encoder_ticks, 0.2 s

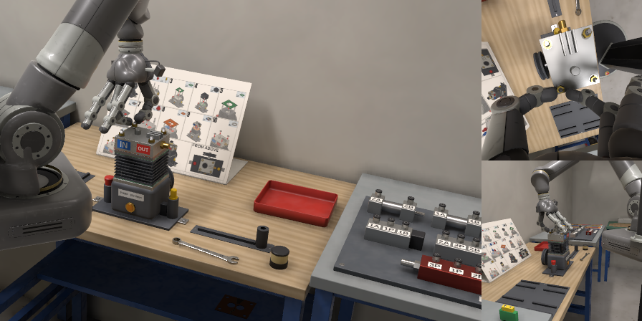R joints 3 32 63 111 -59 80 -149, 387 316 1001, 0 -17 -99, -92 -40 6, 13, tips 0 -19 158, 30 123 159, 0 17 160, -30 124 157. Torso joints 747. Base. Camera -183 -1186 1596, 47 79 -39, 88 -47 9
2076,2407,2768,3312,1378,2956,351,13,0,-19,158,30,123,159,0,17,160,-30,124,157,747,0,0,2048

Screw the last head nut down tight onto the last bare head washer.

2077,2407,2768,3312,1378,2956,351,4,0,-15,158,30,125,157,0,12,160,-30,125,157,747,0,0,2048
